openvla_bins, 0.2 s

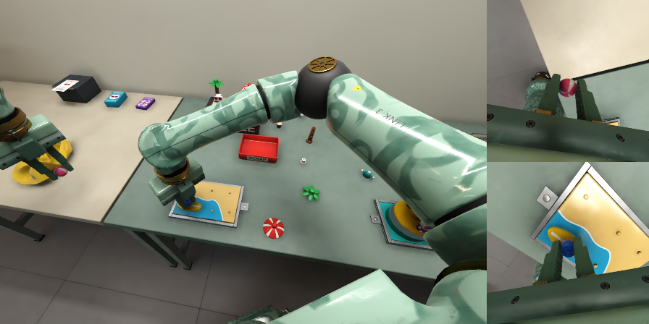R -149 103 509, -1 65 76, 72 -52 45, 17. L -435 19 453, 1 65 76, 62 -60 51, 23. Base. Head -20 50. Camera 497, 0 -64 -77

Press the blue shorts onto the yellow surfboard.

128 130 130 128 128 128 1 128 128 128 128 128 128 3 128 128 128 128 128
